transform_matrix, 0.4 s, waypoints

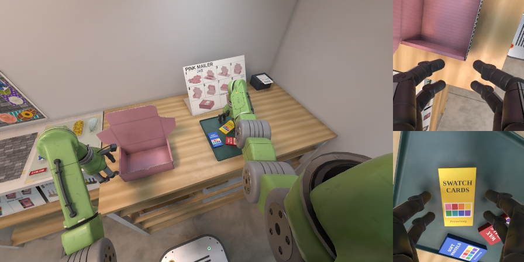R 637 -411 855, 0 0 -100, -91 -42 0, 78, tips 18 -47 147, 18 47 147, -18 48 147, -18 -47 147. L 491 210 963, 17 -11 -98, -97 -18 -15, 40, tips 18 28 146, 18 -28 147, -18 -28 146, -18 28 147. Base. Head -19 50. Camera 107 -26 1540, 61 -21 -77, -32 -95 0
right matrix: 0.424 -0.906 -0.001 0.637 -0.906 -0.424 0.002 -0.411 -0.002 0.000 -1.000 0.855; gripper: 0.078; thumb: 0.018 -0.047 0.147; index: 0.018 0.047 0.147; middle: -0.018 0.048 0.147; ring: -0.018 -0.047 0.147
left matrix: 0.157 -0.972 0.175 0.491 -0.978 -0.178 -0.106 0.210 0.134 -0.154 -0.979 0.963; gripper: 0.040; thumb: 0.018 0.028 0.146; index: 0.018 -0.028 0.147; middle: -0.018 -0.028 0.146; ring: -0.018 0.028 0.147
base: 0.000 0.000 0.000
head: -0.329 0.869

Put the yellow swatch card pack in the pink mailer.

right matrix: 0.424 -0.906 0.003 0.637 -0.906 -0.424 0.000 -0.412 0.001 -0.003 -1.000 0.838; gripper: 0.067; thumb: 0.018 -0.043 0.147; index: 0.018 0.039 0.147; middle: -0.018 0.040 0.147; ring: -0.018 -0.039 0.147
left matrix: 0.157 -0.972 0.176 0.491 -0.978 -0.178 -0.107 0.210 0.135 -0.156 -0.979 0.963; gripper: 0.041; thumb: 0.018 0.029 0.147
head: -0.328 0.869
